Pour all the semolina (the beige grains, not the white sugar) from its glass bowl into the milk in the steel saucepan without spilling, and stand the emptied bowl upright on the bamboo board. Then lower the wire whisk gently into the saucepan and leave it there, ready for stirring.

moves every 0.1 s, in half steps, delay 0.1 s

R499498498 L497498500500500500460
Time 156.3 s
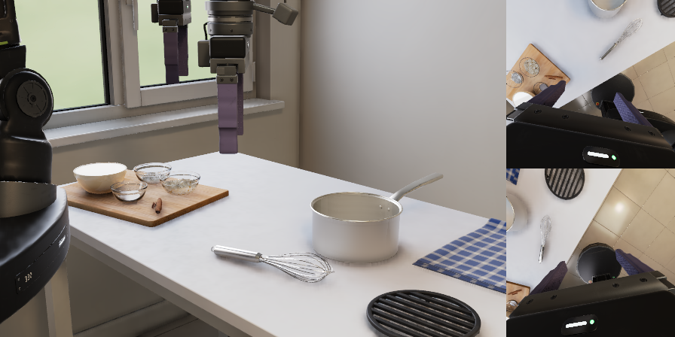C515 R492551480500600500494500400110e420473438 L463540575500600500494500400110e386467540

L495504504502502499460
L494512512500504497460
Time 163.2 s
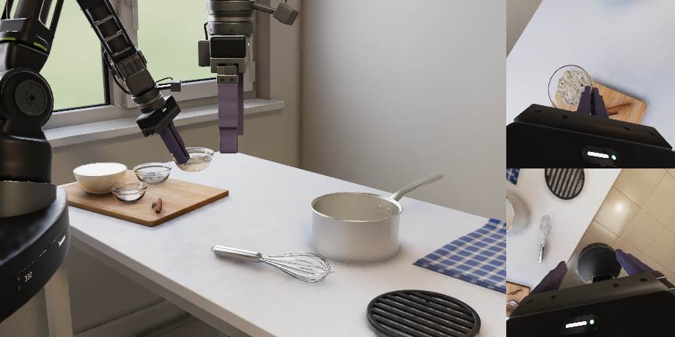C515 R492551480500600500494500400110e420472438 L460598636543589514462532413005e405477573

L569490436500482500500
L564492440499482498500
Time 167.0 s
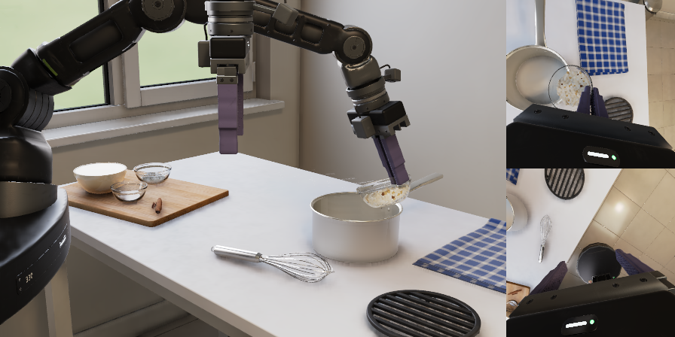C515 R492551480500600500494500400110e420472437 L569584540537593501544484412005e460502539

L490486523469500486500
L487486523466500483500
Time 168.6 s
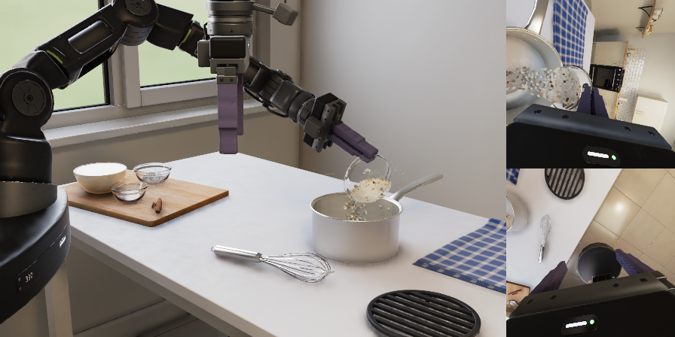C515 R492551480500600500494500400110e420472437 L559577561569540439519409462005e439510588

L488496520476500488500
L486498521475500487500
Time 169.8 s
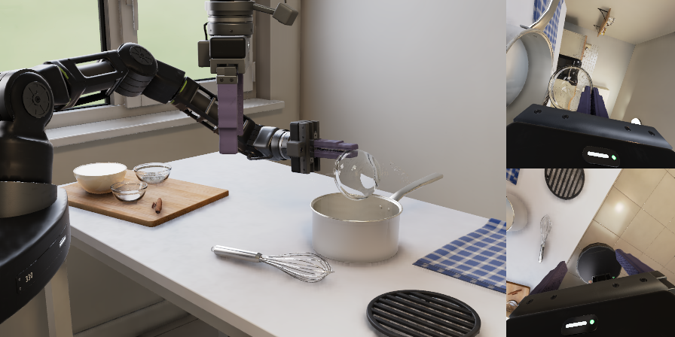C515 R492551480500600500494500400110e420472437 L553577574572491432496400508005e435538600

hold
L499496498
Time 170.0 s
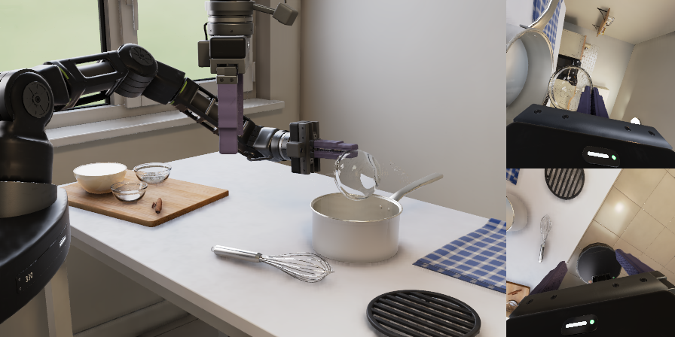C515 R492551480500600500494500400110e420472437 L553577574572491432496400508005e435538600

hold
hold
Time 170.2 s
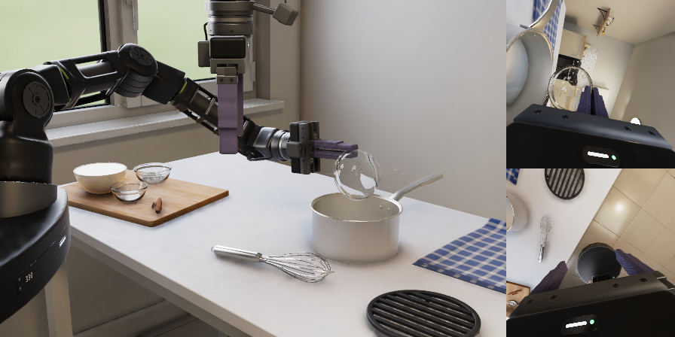C515 R492551480500600500494500400110e420472437 L553577574572491432496400508005e435538600

L496496498502500499500
L494496499507502499500
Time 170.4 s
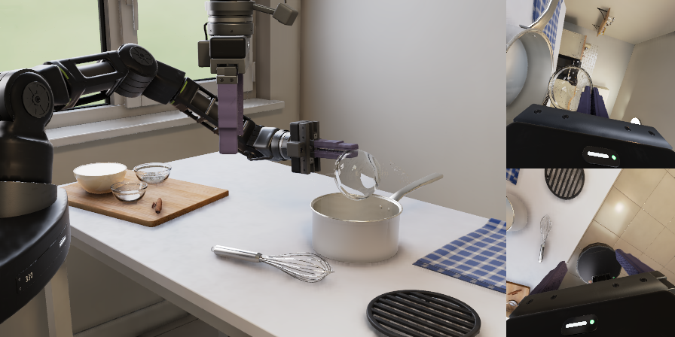C515 R492551480500600500494500400110e420472437 L553577574572491432496400508005e435538600

L490496500514506499500
L488494501522508498500
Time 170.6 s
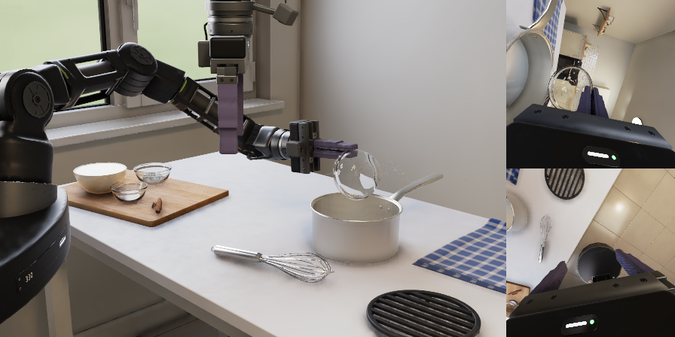C515 R492551480500600500494500400110e420472437 L553577574572493431496400506005e435537600

L485494504529510498500
L484496505534510499500
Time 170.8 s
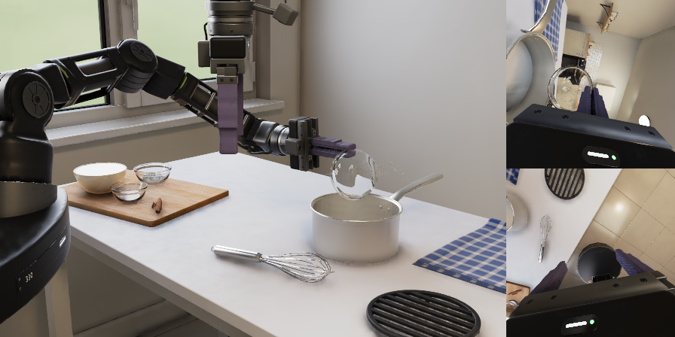C515 R492551480500600500494500400110e420472437 L551577574570498428495400498005e435534599

L484494505536512497500
L482494506536512497500
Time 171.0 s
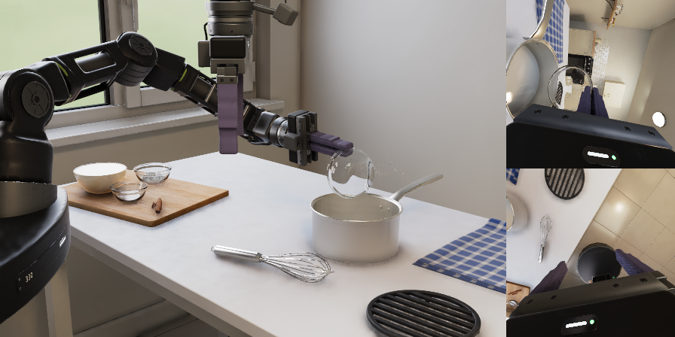C515 R492551480500600500494500400110e420472437 L550577575568505427495401489005e435530598

L482494506536512497500
L482494506536512497500
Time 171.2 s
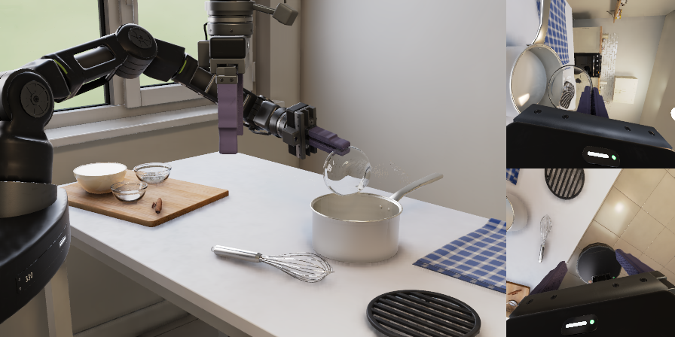C515 R492551480500600500494500400110e420472437 L548576576564517425493404472005e435526597

L481494508536512497500
L479496512536512497500
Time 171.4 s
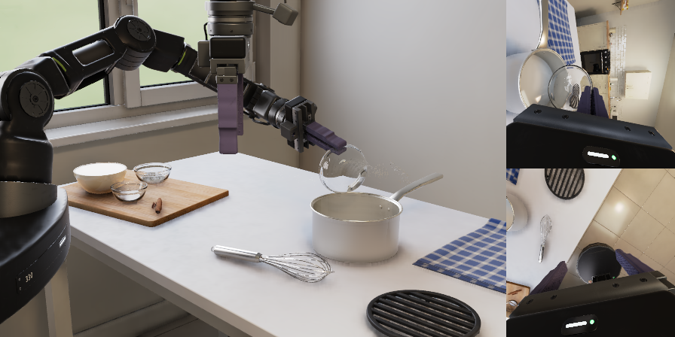C515 R492551480500600500494500400110e420472437 L547576577561525425491408462005e435522596

L468498517536512497500
L455502527534512499500
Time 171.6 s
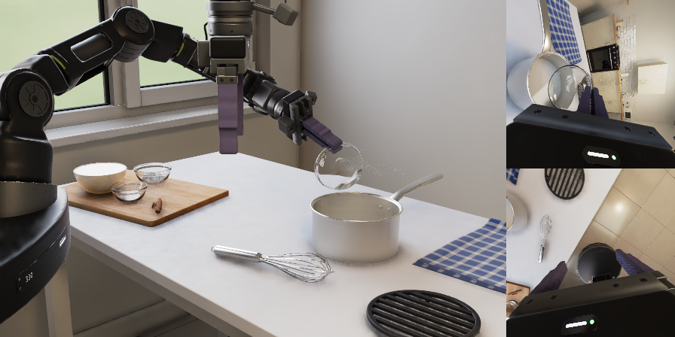C515 R492551480500600500494500400110e420473437 L544576578557537427487416448005e435517595

L438506541533510497500
L421512549532510498500
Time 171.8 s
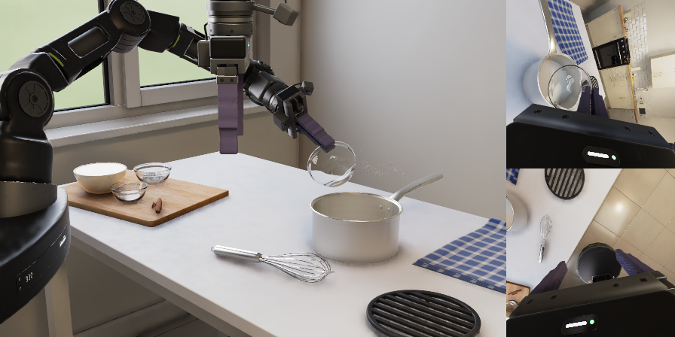C515 R492551480500600500494500400110e420473437 L541576580555544429485422440005e433512594

L410514557532512498500
L407514560532512498500
